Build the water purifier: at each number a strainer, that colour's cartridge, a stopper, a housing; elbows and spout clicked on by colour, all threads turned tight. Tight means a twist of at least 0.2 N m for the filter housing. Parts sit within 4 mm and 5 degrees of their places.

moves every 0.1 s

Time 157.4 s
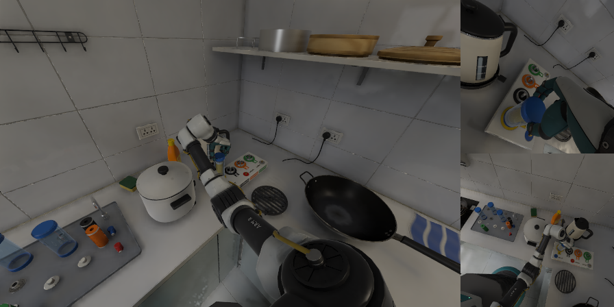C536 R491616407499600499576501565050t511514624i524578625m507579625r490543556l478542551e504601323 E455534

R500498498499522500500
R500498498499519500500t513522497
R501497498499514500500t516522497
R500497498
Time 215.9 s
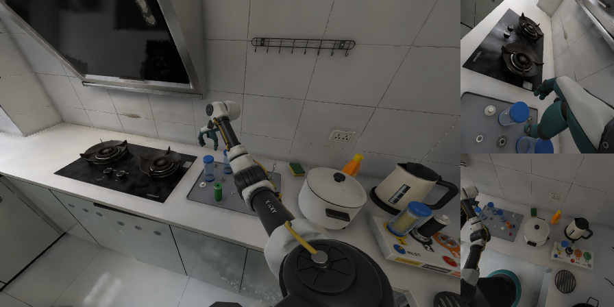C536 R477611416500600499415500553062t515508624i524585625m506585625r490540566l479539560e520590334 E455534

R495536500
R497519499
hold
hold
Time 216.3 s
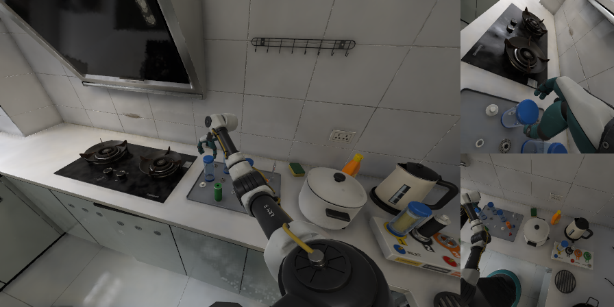C536 R476621417500600500415500552063t515508624i524586625m506586625r490540566l479539560e519593332 E455534

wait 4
R501497499
hold
hold
R500498498
hold
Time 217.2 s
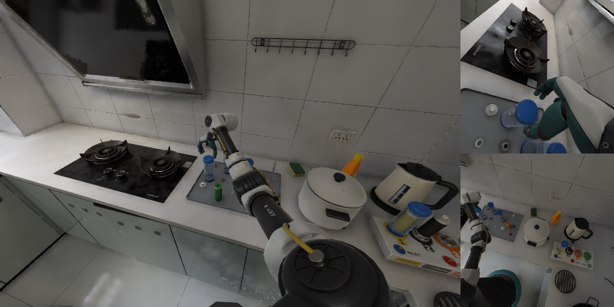C536 R476621417500600500415500552063t515508624i524586625m506586625r490540566l479539560e519593333 E455534

R500502497
R499508496
R499515496
R499518497
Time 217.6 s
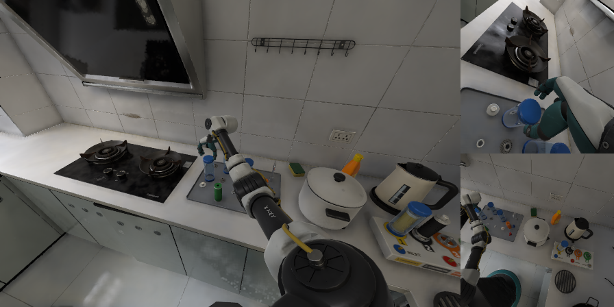C536 R476624416500600500415500552063t515508624i524586625m506586625r490540566l479539560e520595332 E455534

R500516497
hold
R501501498
hold
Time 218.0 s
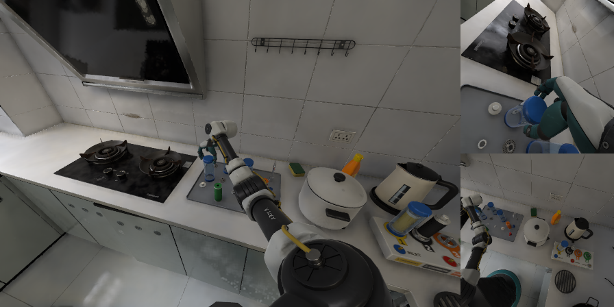C536 R476629416500600500415500552063t515508624i524586625m506586625r490540566l479539560e520597331 E455534

hold
hold
Rt500506500i500494500m500495500
hold
Rt500506500m500495500
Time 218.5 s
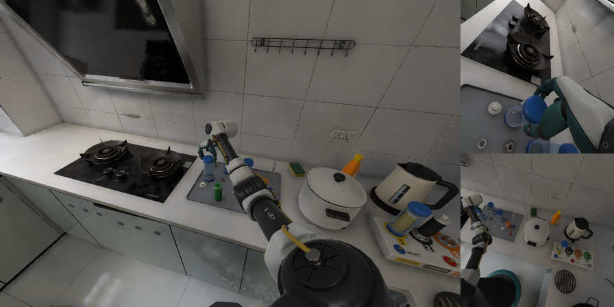C536 R476629416500600500415500552056t515511624i524581625m506582625r490540566l479539560e520597331 E455534

Rt500505500i500495500m500495500
Rt500499500i500500501m500495500
Rt500505500i500498500m500498500
Rt501516498i499494499m500495499r500501498l500501498
Rt501526495i499488498m500491497r500500497l501500497
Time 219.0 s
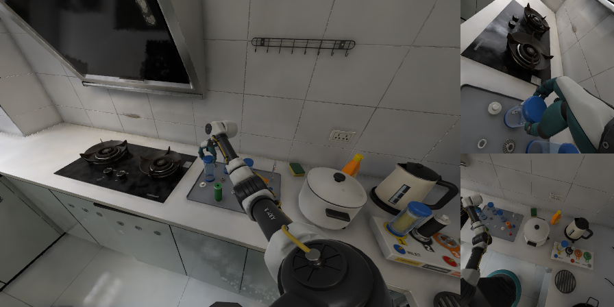C536 R476629416500600500415500552051t515514624i524579625m506580625r490540565l479539559e520597331 E455534

Rt502527495i499488498m500489497
Rt502527495i499485498m500486497r500500497l501500497
R500496498r500500497
R500488498l500500498
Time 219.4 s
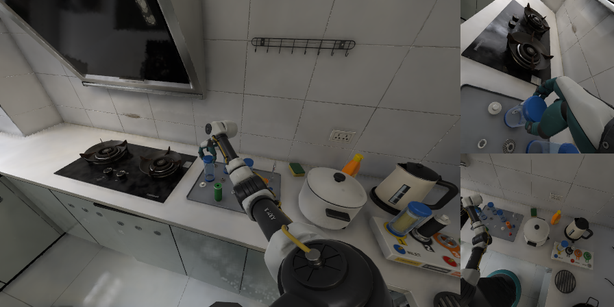C536 R476629416500600500415500552050t515514624i524579625m506579625r490540561l479539555e520597331 E455534

R500479498t502527494r500500497l500500498
R500469498
R500463498r500501497l500501498
R504453498
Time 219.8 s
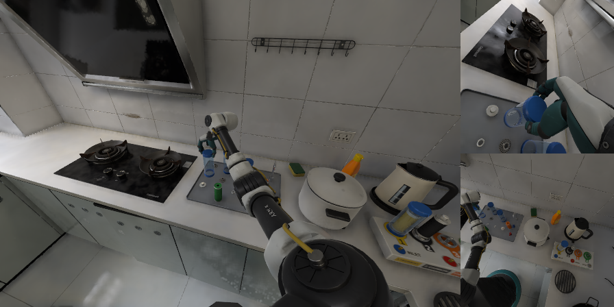C536 R476617416500600500415500552050t515515624i524579625m506579625r490540558l479540553e520594332 E455534

R509445498
R520443498500501500500r500501499l500501498
R531448498500502500500
R541455498500502500500
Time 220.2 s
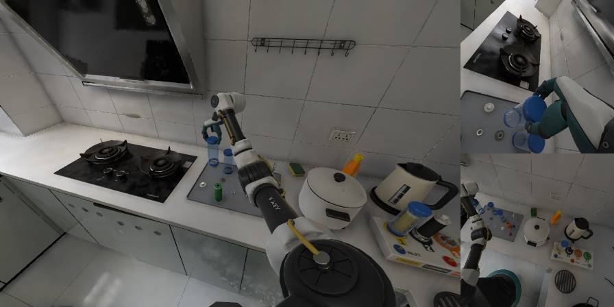C536 R484598416500600500416500554050t515515624i524579625m506579625r490541557l478541551e523586336 E455534

R546458498500502500500r499501499l500501499
R548460497500502500500
R548460497500502500500
R548460497500502500500r500502500
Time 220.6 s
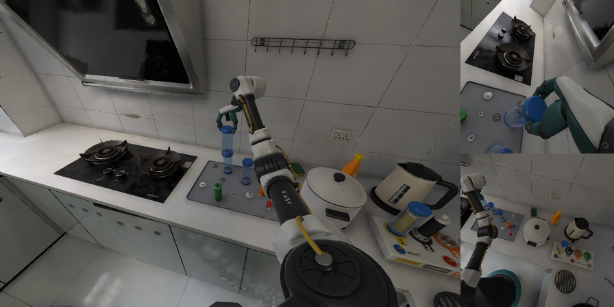C536 R502583416500600500417500556050t515515624i524579625m506579625r490542556l478542551e534579339 E455534

R548460497500502500500
R547461497500502500500
R546462497500502500500
R539468497500502500500
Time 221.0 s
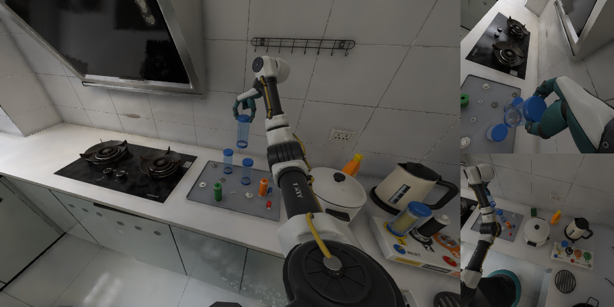C536 R520569415499600500418499558050t515515624i524579625m506579625r490543556l478542550e542570340 E455534

R529475497
R516485497500501499500
hold
hold
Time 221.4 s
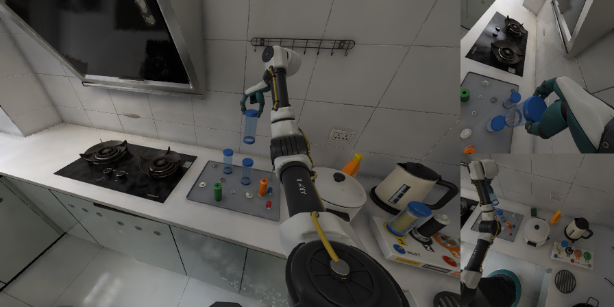C536 R526564415500600500419500559050t515515624i524579625m506579625r490544556l478542550e543564341 E455534

hold
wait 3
R500499497
Rt503527494
hold
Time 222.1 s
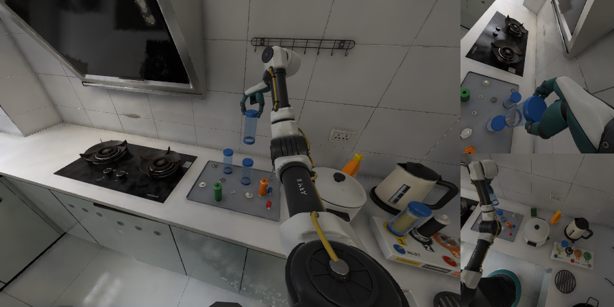C536 R526565415500600500419500559050t515515624i524579625m506579625r490544556l478542550e543565341 E455534

hold
hold
B499498494
B497496484
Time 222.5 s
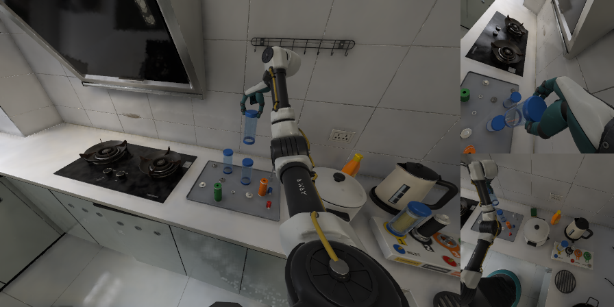C536 R526565415500600500419500559050t516515624i524579625m506579625r490544556l478542550e544565341 E455534

B494493472
B491490461
B489487451
B487485442
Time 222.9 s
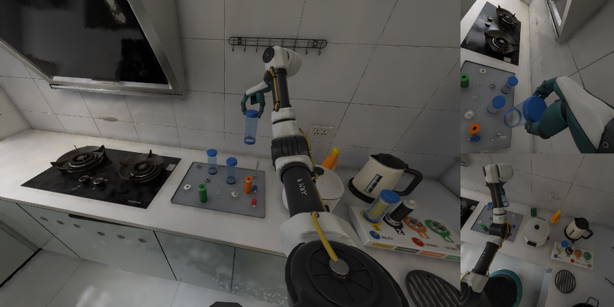C536 R527565415500600500419500559050t516515624i524579625m506579625r490544556l478542550e545565340 E455534

B485484434
B484482427
B483481422
R500497497 B482481420
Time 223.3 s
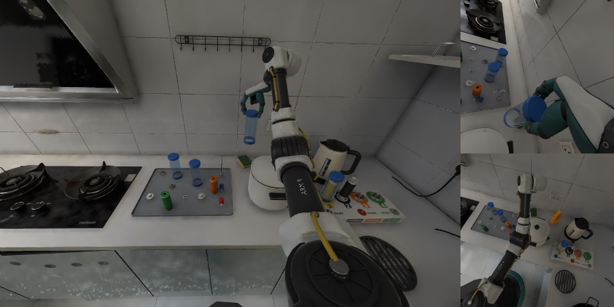C536 R526565415500600500419500559050t516515624i524579625m506579625r490544556l478542550e544565340 E455534

B481481418
B482480420
B483481422
B484482426
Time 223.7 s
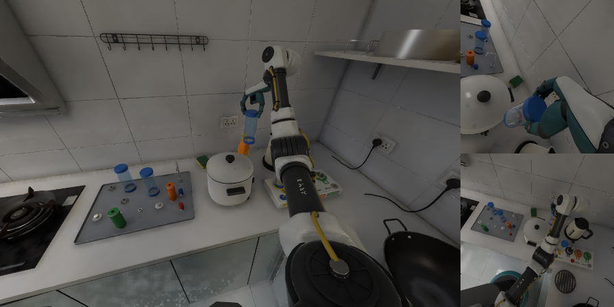C536 R526564415500600500419500559050t516515624i524579625m506579625r490544556l478542550e543565340 E455534

B485483431
B486485439
B488487448
B491489458
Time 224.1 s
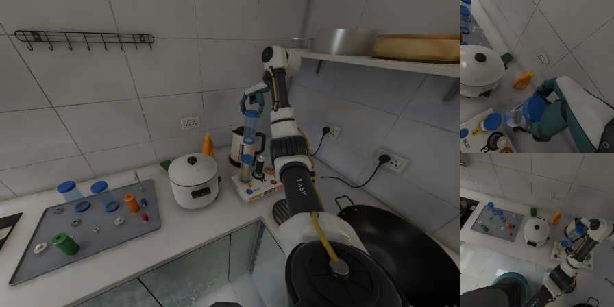C536 R525565415500600500419500559050t516515624i524579625m506579625r490544556l478542550e543565340 E455534

B494492469
B496495480
hold
hold
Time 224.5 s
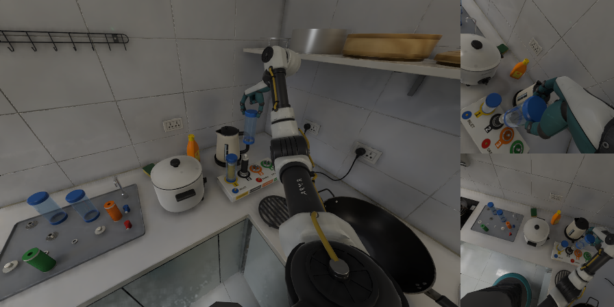C536 R525564415500600500419500559050t516515624i524579625m506579625r490544556l478542550e542565341 E455534

hold
R499508498 B500500499
R499519499
R499531499
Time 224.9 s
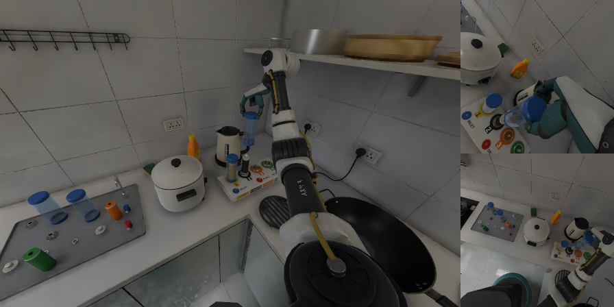C536 R525568415500600500419500559049t516515624i524579625m506579625r490544556l478542550e546567340 E455534

R498536499500499500500
R496533499
R496524499
R498512498
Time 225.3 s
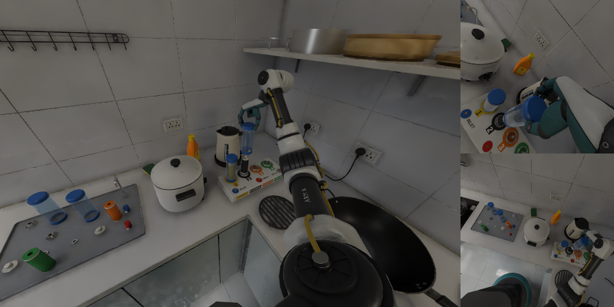C536 R524581416500600500419500558049t516515624i524579625m506579625r490544556l478542550e552574337 E455534

hold
hold
hold
hold
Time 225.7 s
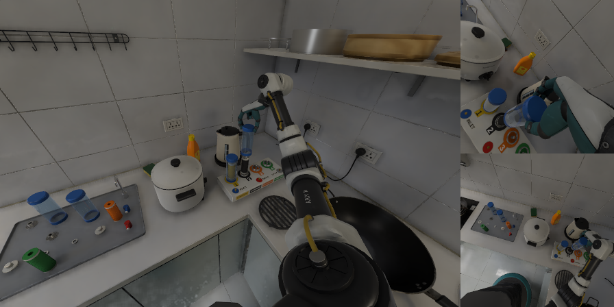C536 R524582416500600500419500558049t516515624i524579625m506579625r490544556l478542550e554575336 E455534

R499506497
R499516497
R500528497
R500536498
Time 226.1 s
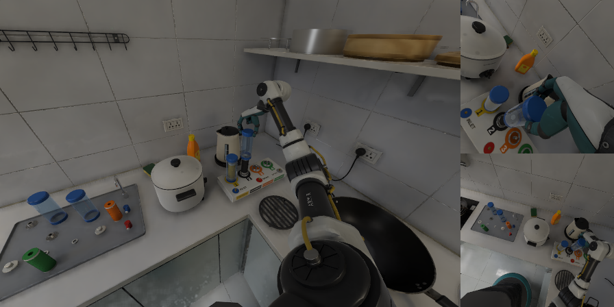C536 R524590416501600500419500558049t516515624i524579625m506579625r490544556l478542550e558577335 E455534

R500544498
R500546498
R500543498
R500536498
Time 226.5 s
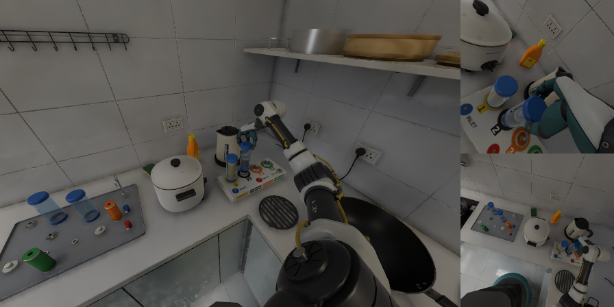C536 R524608416500600500419500558049t516515624i524579625m506579625r490544556l478542550e565582330 E455534

R499524498
R499515498t502527494m500486496
R499509498
R500507498
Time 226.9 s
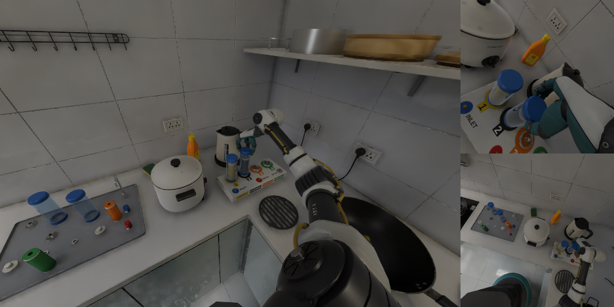C536 R524615416500600500419500558049t516515624i524579625m507579625r490544556l478542550e566585328 E455534

R500504498
R500500498
hold
hold
R500500498500512500500
